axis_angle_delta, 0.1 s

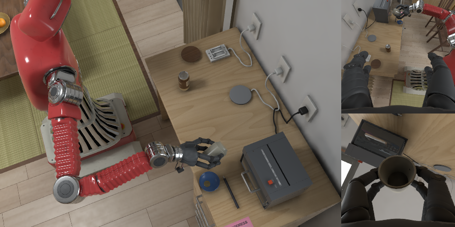R 528 -629 881, 89 -17 -42, -3 91 -42, 51, tips 19 -35 147, 18 32 146, -18 33 146, -18 -36 146. L 462 18 1153, 3 -74 -67, -99 -9 5, 126, tips 18 74 147, 18 -74 147, -18 -74 147, -18 74 147. Camera 276 -1020 2160, 11 43 -90, 93 -36 -6

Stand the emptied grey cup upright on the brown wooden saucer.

right position: 1.3 5.4 2.0; rotation: -0.85 0.12 0.51 17.7; gripper: 3.7; thumb: 0.0 1.1 -0.2; index: 0.0 -1.7 -0.4; middle: 0.0 -1.8 -0.4; ring: 0.0 1.7 -0.3
left position: 0.0 0.0 0.1; rotation: -0.19 -0.97 0.12 0.1
